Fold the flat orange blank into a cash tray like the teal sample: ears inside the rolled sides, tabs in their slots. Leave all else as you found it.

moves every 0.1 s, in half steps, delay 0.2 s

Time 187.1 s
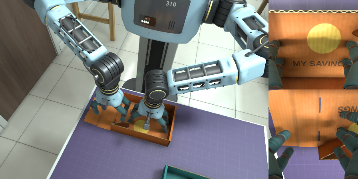C554 R487653340500600500596500472079t519452631i519548631m481548631r481453632e437576392 L521666336500600500404500528112t519566631i519433631m481434631r481566630e593586344

R456474613e434478585
R456490615
R459504609 Lr500495502
R468514590 Lt499498501i500508503
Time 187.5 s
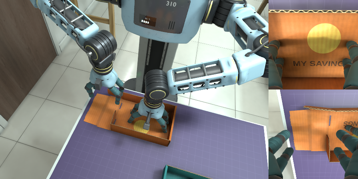C554 R481646354500600499596500472080t519452631i519548631m481548631r481453632e428571402 L521666336500600500404500528112t519566631i519434631m481434631r481566631e593586344

R477522566
R486530540
R491538518 Lr500495502
R495542505
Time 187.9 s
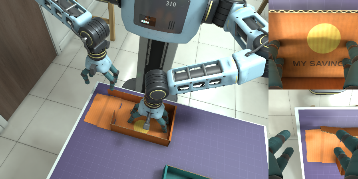C554 R475649369500600499596500472080t519452631i519548631m481548631r481453632e419573415 L521666336500600500404500528112t518566631i519433631m481433631r481566631e593586344

R498546502e503510485
R497546495
R494544483 Lt500498501
R487536466 Li500509503m500509503
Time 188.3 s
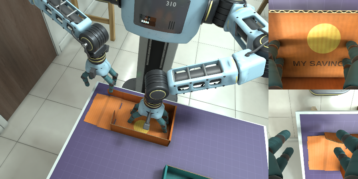C554 R475656370500600500596500472080t519452631i519548631m481548631r481453632e419575414 L521666336500600500404500528112t518566631i519433631m481434631r481566631e593586344

R481524449
R483514436
R491506428 Lr500495503
R507502427
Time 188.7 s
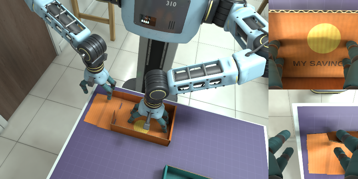C554 R472661363500600501596500472080t519452631i519548631m481548631r481453632e420577410 L521666336500600500404500528112t519566631i519434631m481434631r481566631e593586344

R525500432e542498446
R543500440i500500501
R558500453
R567500470 Lr500494501
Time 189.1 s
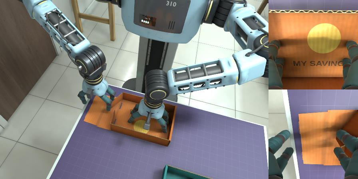C554 R474661353500600501596500472080t519452631i519548631m481548631r481453632e424578404 L521666336500600500404500528112t519566631i519434631m481434631r481567632e593586344

R573500489
R571500506
R563500520
R548500525e522490487 Lm500508504
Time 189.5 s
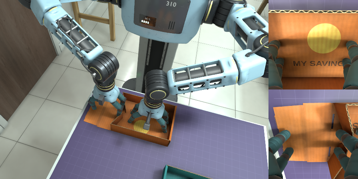C554 R486661348500600500596501472079t519452631i519548632m481548631r481453632e433578394 L521666336500600500404500528112t519566631i519434631m481434631r481566631e593586344

R534500526i500501499 Lt500498500
R518498519
R508496511 Lm500509503
R498484502
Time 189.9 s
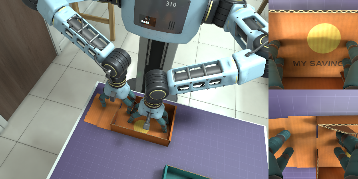C554 R492661352500600500596500472079t519452631i519548631m481548631r481453632e436576393 L521666336500600500404500528112t519566631i519434631m481433632r481566631e593586344

R487466497
R476448495t500507494i500489490m500489490r500508491
R473436495500500498500t500512487i500486486m500486486r500511487
R456444497499500494500t500517482i500482483m500482483r500517482e465484540 Lt499498501
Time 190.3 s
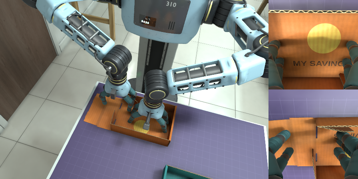C554 R492658352500600500596500472079t519452631i519548631m481548631r481453631e435575394 L521666336500600500404500528112t519566631i519434631m481434631r481566631e593587344

R430464496498500490500t500510493i500493497m500493497r500509496 Lm500509502
R407500497498500488500t500506498i500489496m500489496r500512496
R401538496495500487500t500501499i500499499m500499499r500501498 Lt500498502r500494503
R418568497496500491500t500506496i500490495m500490495r500509495 Lt500497502
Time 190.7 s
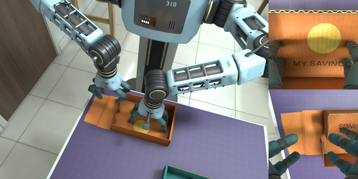C554 R484650351504600499596496472046t519469617i519531618m481531618r481469618e430573400 L521666336500600500404500528112t518566631i519434631m481434631r481566631e593586344

R442582498499500494500t500502495i500500495m500500495r500500495e471542518
R467578499499500496500t500502498i500496497m500496497r500504497e488532502
R486562501t500507495i500489493m500489493r500511493
R496542501t500501499i500499499m500499499r500501499
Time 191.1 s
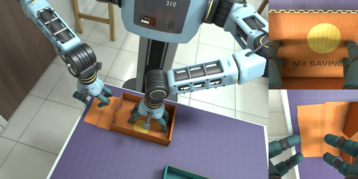C554 R471660351510600498596490473035t519473613i519525613m481525613r481474614e420580408 L521666336500600500404500528112t518566631i519434631m481434631r481566631e593586344

R500522500t500497500i500506500m500506500r500495500 Lm500508503
Lr500494502
hold
R500500500
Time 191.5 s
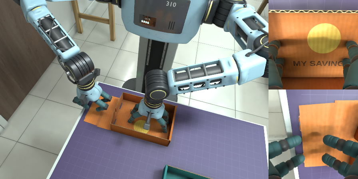C554 R470667351510599497596489472036t519473612i519525611m481526611r481475612e420583407 L521666336500600500404500528112t518566631i519434631m481434631r481566631e593587344

Lt500497501m500508504
R500500500 Lt500497501i500509504
R500508498 Lt500498500
R500516498 Lt500498500m500509503
R500520498 Li500509503r500494501
